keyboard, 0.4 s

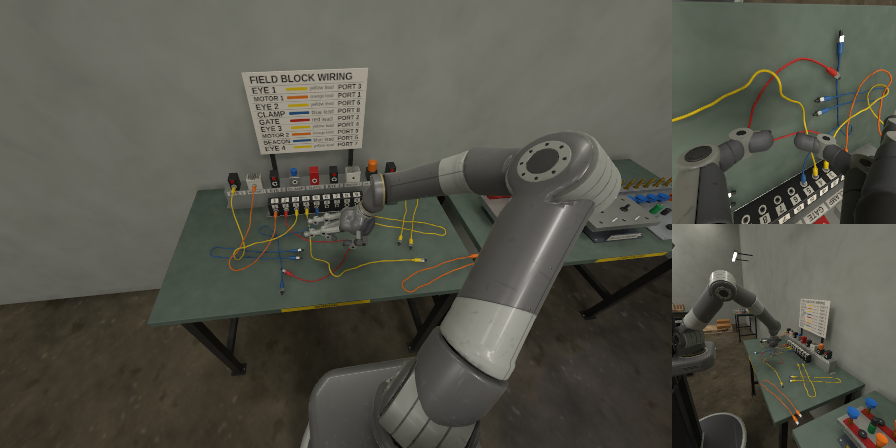R 11 705 571, -43 90 6, -89 -44 8, 24, tips 0 -25 158, 30 125 157, 0 23 160, -30 122 159. Base. Head -8 47. Camera 815, 0 73 68, 100 0 0

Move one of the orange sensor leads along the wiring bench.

> d101 r7 s23 k2 e23 l7
